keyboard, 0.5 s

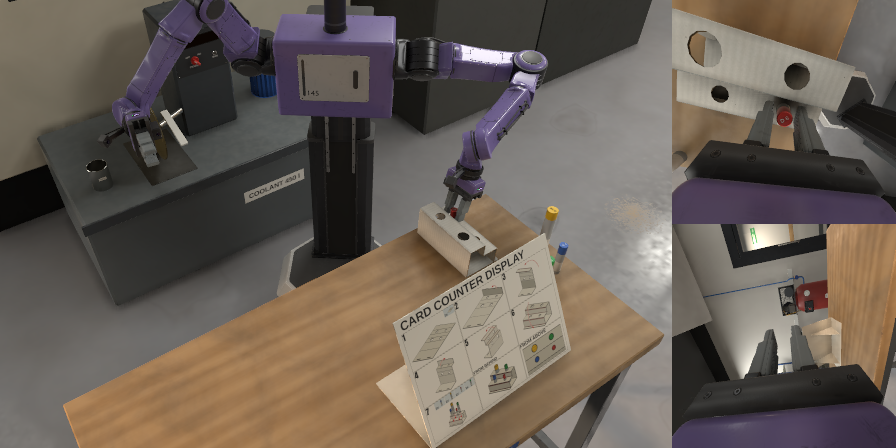R -447 907 1179, 43 -1 -90, -1 100 -1, 22. L 298 1170 1253, -19 97 -15, -62 0 78, 31. Base. Camera 2127, -1 69 72, 100 2 0

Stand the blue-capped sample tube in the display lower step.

L> d57 r60 s31 q8 z20
